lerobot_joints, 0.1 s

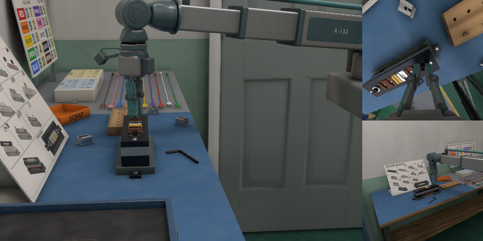R joints -17 96 143 143 0 -95 -135, 759 222 943, 0 0 -100, -46 -89 0, 11. Torso joints 609. Base. Camera 743 1370 1217, -8 -96 -25, -100 8 0
{"j1.pos": -17.4, "j2.pos": 95.5, "j3.pos": 143.1, "j4.pos": 143.1, "j5.pos": 0.0, "j6.pos": -95.4, "j7.pos": -135.1, "grip.pos": 11, "t1.pos": 608.9, "forward.pos": 0.0, "left.pos": 0.0, "turn_left.pos": 0.0}

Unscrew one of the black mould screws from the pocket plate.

{"j1.pos": -17.4, "j2.pos": 95.5, "j3.pos": 143.2, "j4.pos": 143.2, "j5.pos": 0.0, "j6.pos": -95.4, "j7.pos": -165.1, "grip.pos": 27, "t1.pos": 608.9, "forward.pos": -0.2, "left.pos": 0.1, "turn_left.pos": 0.0}
